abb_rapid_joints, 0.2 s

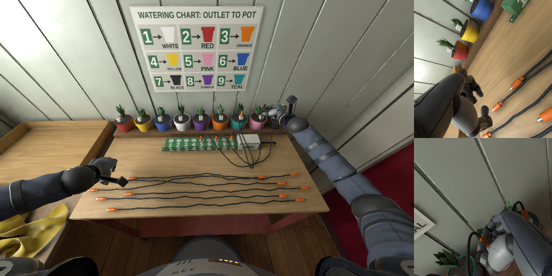R joints 35 44 -33 88 28 -33 102, 716 -287 155, 61 66 -43, 72 -69 -3, 1, tips 17 35 106, 18 58 109, 7 45 63, -10 43 55, -22 42 50. L joints 34 87 -66 133 19 -65 63, 401 405 55, 1 36 -93, -100 -2 -2, 10, tips 18 -29 107, 18 -64 108, 6 -43 74, -10 -40 66, -22 -39 60. Torso joints 681. Base. Head 0 48. Camera 129 0 591, 67 0 -74, 0 -100 0
T_ROB_R: MoveAbsJ [35.0,44.1,-32.5,88.0,28.1,-33.1,102.2], vmax, fine, tool0;
T_ROB_R: g_MoveTo 1.4;
T_ROB_R: Set_thumb [17.0,34.7,106.2];
T_ROB_R: Set_index [18.3,57.7,108.6];
T_ROB_R: Set_middle [6.7,44.7,63.0];
T_ROB_R: Set_ring [-10.2,43.1,55.4];
T_ROB_R: Set_little [-22.2,41.7,50.4];
T_ROB_L: MoveAbsJ [34.5,87.4,-66.3,133.1,18.9,-65.4,63.2], vmax, fine, tool0;
T_ROB_L: g_MoveTo 9.6;
T_ROB_L: Set_thumb [17.6,-29.3,106.7];
T_ROB_L: Set_index [17.9,-64.5,107.8];
T_ROB_L: Set_middle [6.5,-43.3,74.4];
T_ROB_L: Set_ring [-10.0,-40.5,66.1];
T_ROB_L: Set_little [-21.5,-38.7,59.9];
Set_torso [681.3];
Set_base [0.0,0.0,0.0];
Set_head [-0.1,48.0];

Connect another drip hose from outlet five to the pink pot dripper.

T_ROB_R: MoveAbsJ [35.5,44.0,-33.1,87.3,29.0,-33.6,101.7], vmax, fine, tool0;
T_ROB_R: g_MoveTo 0.6;
T_ROB_R: Set_thumb [17.6,39.9,104.0];
T_ROB_R: Set_index [19.1,51.7,105.2];
T_ROB_R: Set_middle [6.7,44.8,63.0];
T_ROB_R: Set_ring [-10.6,42.6,55.8];
T_ROB_R: Set_little [-21.9,41.7,50.3];
T_ROB_L: Set_thumb [18.3,-29.0,106.7];
T_ROB_L: Set_index [18.4,-64.9,107.7];
T_ROB_L: Set_middle [5.7,-43.8,74.2];
T_ROB_L: Set_ring [-10.0,-40.6,66.2];
T_ROB_L: Set_little [-21.3,-38.7,59.9];
